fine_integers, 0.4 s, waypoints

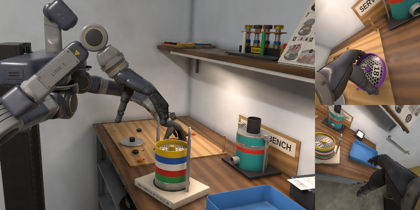R 340 -430 355, 0 0 -100, 100 0 0, 96, tips 15 -12 123, 21 106 124, 4 106 125, -13 107 122, -28 104 102. L 517 140 64, 0 0 -100, -83 -56 0, 96, tips 15 19 120, 22 -115 120, 4 -114 123, -13 -110 120, -28 -101 104. Base. Camera 307 -1238 589, 9 97 -24, 100 -9 2
34004,-43011,35457,-22223,-22175,-7,9600,1497,-1205,12306,2111,10567,12423,397,10634,12532,-1253,10670,12162,-2813,10437,10222,51711,13989,6395,-27728,14694,-25,9600,1541,1895,11984,2167,-11501,11999,426,-11352,12326,-1252,-11048,11982,-2785,-10093,10418,0,0,0

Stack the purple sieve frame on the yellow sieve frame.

33977,-43048,35896,-22226,-22179,-26,9600,1492,-1200,12307,2112,10562,12425,393,10631,12533,-1256,10666,12164,-2815,10434,10224,51745,13935,6838,-27741,14684,-23,9600,1243,-706,12489,2027,-9313,12691,485,-10024,12543,-1177,-10245,12184,-2796,-10043,10448,1,-4,1
